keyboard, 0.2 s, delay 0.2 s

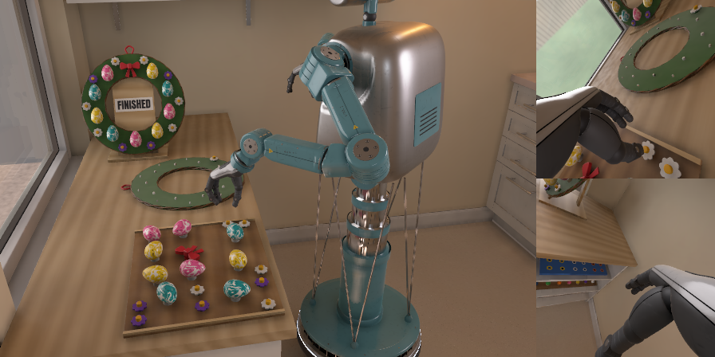R 126 518 1809, 0 100 0, -77 0 64, 96, tips 15 -12 123, 21 106 124, 4 106 125. L -123 635 1144, 0 100 1, 93 1 -37, 37, tips 15 -21 125, 24 -73 126, 7 -73 126. Base. Camera 719, 0 44 90, 100 1 0

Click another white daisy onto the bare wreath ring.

L> f3
